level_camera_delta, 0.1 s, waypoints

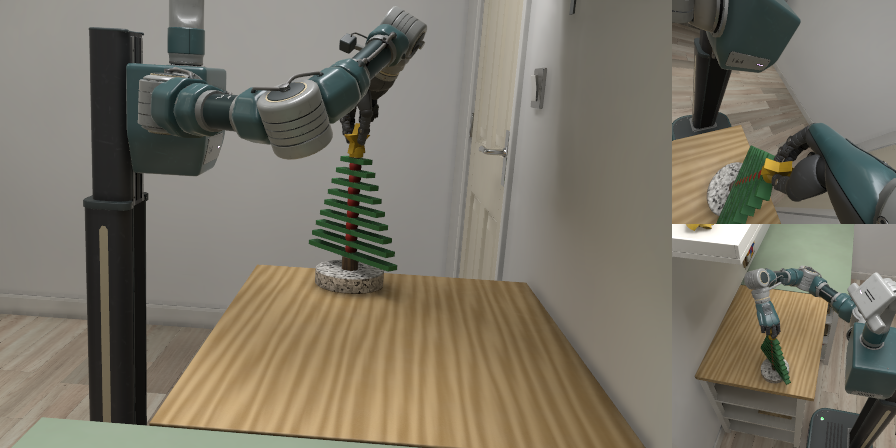R 46 107 1341, 0 100 -1, -52 1 85, 13, tips 14 31 125, 24 58 126, 6 60 126, -10 40 66, -21 39 60. Base. Camera 409, 1 21 98, 100 -5 0

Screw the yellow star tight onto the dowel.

R501501501500532499499t501499499i500495500m500500500r500500501l501500500 B500500500
